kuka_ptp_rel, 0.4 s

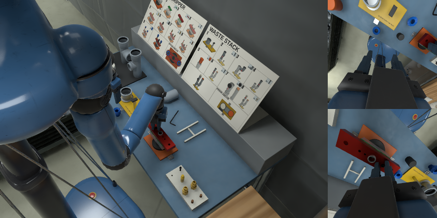R joints -23 1 94 0 -95 167, 415 -72 105, 0 0 -100, -59 81 0, 16. L joints -18 -12 124 0 -113 28, 338 132 201, 0 0 -100, 18 -98 0, 57. Torso joints 795. Base. Camera -120 -689 1204, 44 47 -77, 72 -69 0

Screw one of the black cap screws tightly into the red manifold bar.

R: PTP_REL {A1 -0.02, A2 0.05, A3 -0.12, A4 -0.04, A5 -0.01, A6 -18.19}
R: GRIP(15.9)
